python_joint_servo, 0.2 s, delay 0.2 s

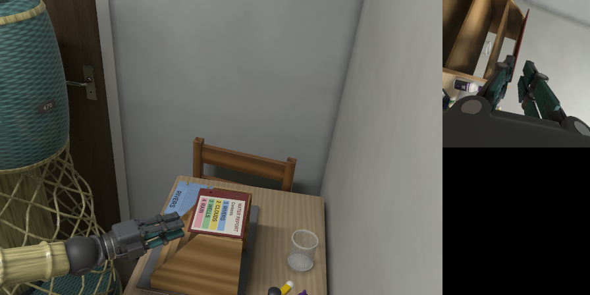R joints 73 61 76 120 -89 22 67, 692 -85 243, 57 82 1, -1 0 100, 19. Torso joints 728. Camera 1123 -711 974, -37 75 -55, 88 47 5
arm.servo_j([1.273, 1.067, 1.321, 2.097, -1.554, 0.392, 1.175])
arm.gripper.move(0.019)
torso.move(0.728)

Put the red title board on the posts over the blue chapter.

arm.servo_j([1.260, 0.998, 1.350, 2.057, -1.467, 0.383, 1.099])
